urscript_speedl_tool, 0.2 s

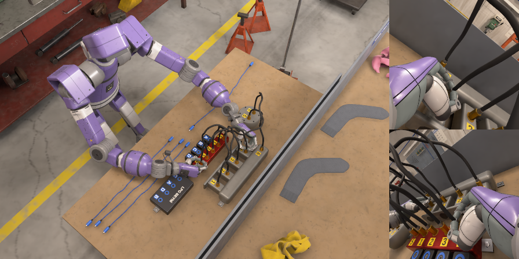R -2 1573 850, 59 39 71, 77 0 -64, 0, tips 18 37 105, 19 55 107, 7 45 62, -10 43 56. L 204 1566 891, -17 39 -91, -98 -7 16, 0, tips 18 -38 105, 19 -56 106, 7 -45 63, -10 -43 56. Base. Camera 1639, -2 84 55, 100 3 0

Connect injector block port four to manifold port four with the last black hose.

speedl(in_tool([0.008, -0.001, 0.000, 0.00, 0.00, 0.00]), a=5) # right
rq_move(255) # right
set_thumb([-0.019, -0.112, 0.088]) # right
set_index([-0.029, 0.122, 0.092]) # right
set_middle([0.000, -0.005, 0.030]) # right
set_ring([0.000, -0.015, 0.030]) # right
speedl(in_tool([0.002, -0.001, 0.004, 0.04, -0.01, 0.09]), a=5) # left
rq_move(255) # left
set_thumb([-0.020, 0.115, 0.085]) # left
set_index([-0.028, -0.118, 0.086]) # left
set_middle([0.000, 0.005, 0.030]) # left
set_ring([0.000, 0.005, 0.025]) # left
set_base([0.000, 0.000, 0.00])
